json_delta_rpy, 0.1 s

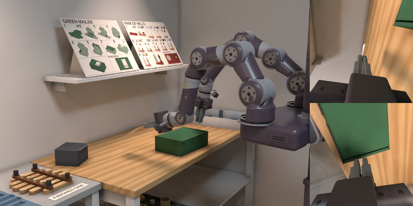R 567 -136 133, 20 1 -98, 98 4 20, 8. L 615 193 154, 95 5 -31, -31 -2 -95, 0. Base. Camera -623 1432 574, 68 -71 -18, -72 -69 0

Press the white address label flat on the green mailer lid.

{"right": {"position": {"x": 18.5, "y": 8.9, "z": -2.2}, "rotation": {"roll": 0.1, "pitch": -1.2, "yaw": 0.5}, "grip": 0.00}, "left": {"position": {"x": -7.1, "y": -21.4, "z": 0.2}, "rotation": {"roll": 0.1, "pitch": 0.1, "yaw": -1.4}}}
